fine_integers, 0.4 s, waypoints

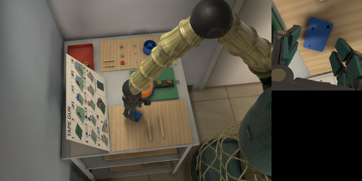R 670 -210 60, 0 0 -100, 55 84 0, 68. Base. Camera 682 320 1286, -2 -46 -89, -100 7 -1
67022,-20966,5982,8938,30093,13,6822,0,0,0

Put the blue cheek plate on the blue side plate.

66886,-20793,1365,8939,30093,12,6821,2,3,2
